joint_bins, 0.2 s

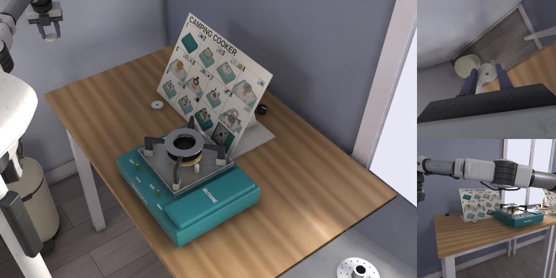R joints -44 96 87 33 94 86 157, 900 359 160, 17 12 -98, 57 -82 0, 40. Torso joints 598. Base. Camera -259 -730 1089, 66 28 -70, 39 -92 -1

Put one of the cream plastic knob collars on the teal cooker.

107 128 127 174 127 129 108 69 128 128 128 128
